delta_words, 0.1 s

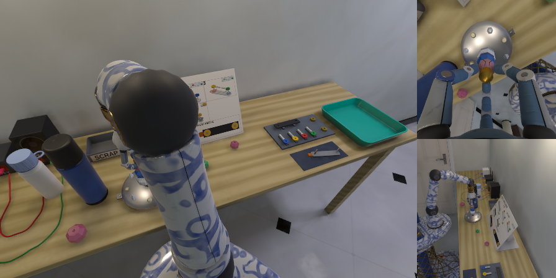R -235 521 430, 0 100 1, 69 1 -72, 32, tips 0 -25 146, 21 12 146, -21 12 146. Base. Camera 1563, 0 70 71, 100 0 0

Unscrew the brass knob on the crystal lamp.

R right 0t500500500i499500500m499500500 B500500500
